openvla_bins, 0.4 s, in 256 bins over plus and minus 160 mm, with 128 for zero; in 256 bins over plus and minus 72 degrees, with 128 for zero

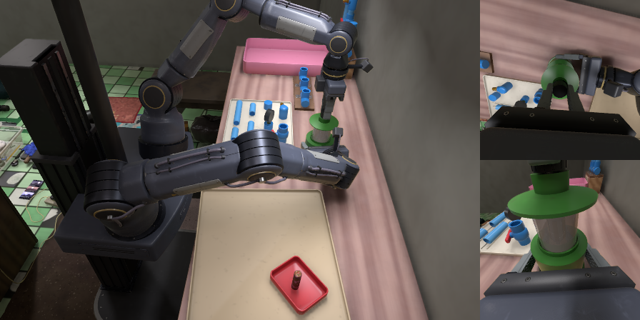R 255 -48 1108, -7 -36 93, 100 -5 5, 89. L 255 -143 1016, -1 73 69, 1 69 -73, 27. Base. Camera 1587, 0 -73 -68

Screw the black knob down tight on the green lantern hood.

128 128 128 128 128 128 183 128 128 128 128 128 128 98 128 128 128
